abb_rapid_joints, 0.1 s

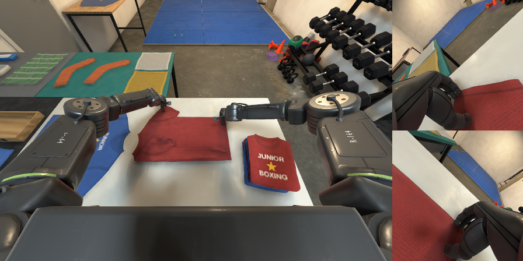R joints 80 31 -120 84 36 -43 90, 592 -152 13, 0 0 -100, 100 0 0, 37, tips 12 15 104, 18 64 105, 3 64 105, -11 65 103, -24 67 92. L joints 74 22 -111 48 64 -30 52, 690 199 14, 0 0 -100, -100 0 0, 37, tips 13 -14 104, 18 -64 105, 3 -65 105, -11 -65 102, -23 -67 92. Torso joints 764. Base. Head 0 57. Camera 125 0 621, 55 0 -84, 0 -100 0
T_ROB_R: MoveAbsJ [80.0,31.1,-119.8,83.8,35.7,-43.0,89.7], vmax, fine, tool0;
T_ROB_R: g_MoveTo 37.0;
T_ROB_R: Set_thumb [12.4,14.5,104.4];
T_ROB_R: Set_index [17.8,63.7,105.4];
T_ROB_R: Set_middle [3.4,64.5,105.1];
T_ROB_R: Set_ring [-10.7,65.3,102.6];
T_ROB_R: Set_little [-23.6,66.6,91.6];
T_ROB_L: MoveAbsJ [74.2,22.1,-111.2,48.3,63.6,-30.1,51.9], vmax, fine, tool0;
T_ROB_L: g_MoveTo 37.5;
T_ROB_L: Set_thumb [12.8,-14.1,104.2];
T_ROB_L: Set_index [17.9,-63.8,105.4];
T_ROB_L: Set_middle [3.4,-64.5,105.4];
T_ROB_L: Set_ring [-10.6,-65.1,102.4];
T_ROB_L: Set_little [-23.2,-66.9,92.1];
Set_torso [764.5];
Set_base [0.0,0.0,0.0];
Set_head [-0.1,56.7];

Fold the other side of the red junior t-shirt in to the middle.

T_ROB_R: MoveAbsJ [79.8,30.9,-119.8,83.5,35.6,-42.9,89.8], vmax, fine, tool0;
T_ROB_R: g_MoveTo 36.4;
T_ROB_R: Set_thumb [12.5,15.5,104.4];
T_ROB_R: Set_index [17.8,63.5,105.4];
T_ROB_R: Set_ring [-10.7,62.7,102.1];
T_ROB_R: Set_little [-23.5,64.0,91.6];
T_ROB_L: MoveAbsJ [74.0,21.9,-111.2,47.9,63.9,-30.1,51.6], vmax, fine, tool0;
T_ROB_L: Set_thumb [12.9,-14.0,104.2];
T_ROB_L: Set_index [18.0,-63.7,105.4];
T_ROB_L: Set_middle [3.4,-64.6,105.5];
T_ROB_L: Set_ring [-10.6,-63.0,102.4];
T_ROB_L: Set_little [-23.2,-64.8,92.1];
Set_base [-0.1,0.0,0.0];
